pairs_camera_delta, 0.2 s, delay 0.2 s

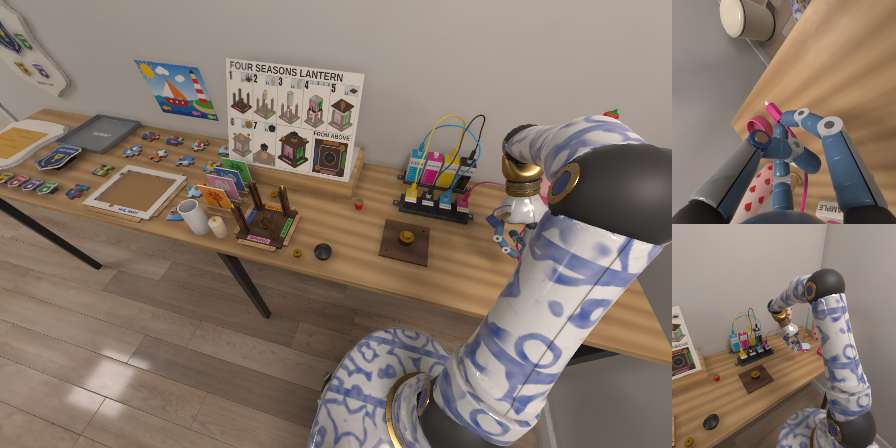R 431 68 594, 22 91 36, 10 -39 92, 14, tips 0 29 102, 8 0 143, -8 0 143. Base. Camera 629, 0 -61 -79

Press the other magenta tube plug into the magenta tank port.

position x=-96 y=-73 z=-19 rotation rx=+14.7 ry=+11.4 rz=+1.0 grip=-14 thumb thumb_x=+0 thumb_y=+0 thumb_z=+0 index index_x=-13 index_y=-1 index_z=-7 middle middle_x=+13 middle_y=-1 middle_z=-7 | base forward=+0 left=+0 turn_left=+0.0
